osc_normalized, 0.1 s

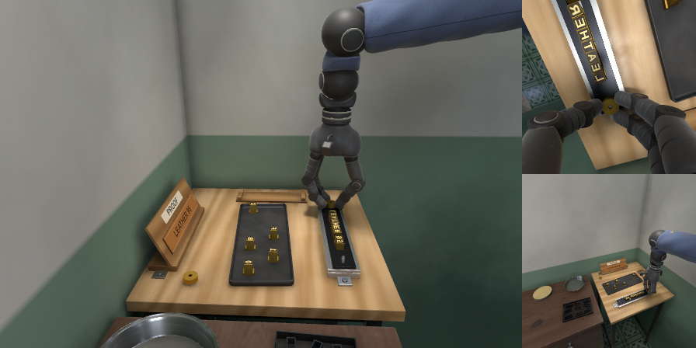R 859 -366 45, 0 0 -100, 98 18 0, 14, tips 0 -20 176, 15 17 178, -15 17 177. Base. Camera 530 341 406, 56 -75 -36, -80 -59 -1

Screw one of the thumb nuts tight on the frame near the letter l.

[-0.001, 0.003, 0.006, -0.001, 0.001, 0.007, 0.83, 0.000, -0.032, 0.013, 0.000, 0.019, 0.013, 0.000, 0.012, 0.012, 0.000, 0.000, 0.000]
